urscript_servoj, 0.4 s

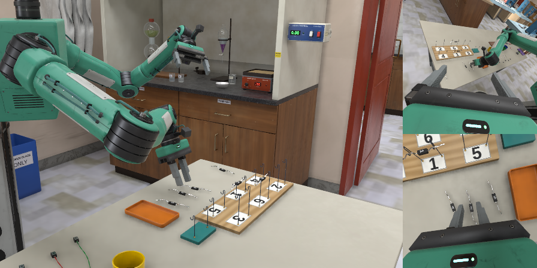R joints 61 49 -87 121 -136 97 124, 495 -260 51, 25 -32 -91, -78 -63 1, 30. L joints 55 27 -31 98 -81 83 -19, 600 54 361, -4 -87 -50, -96 -11 26, 110. Torso joints 671. Camera 253 -1374 560, 25 92 -30, 97 -25 1
servoj([1.0580, 0.8510, -1.5222, 2.1033, -2.3816, 1.6943, 2.1572]) # right
rq_move(185) # right
servoj([0.9669, 0.4710, -0.5492, 1.7162, -1.4169, 1.4475, -0.3309]) # left
rq_move(0) # left
set_torso([0.671])

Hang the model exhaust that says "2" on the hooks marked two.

servoj([1.0393, 0.8471, -1.5358, 2.0886, -2.4080, 1.6688, 2.1474]) # right
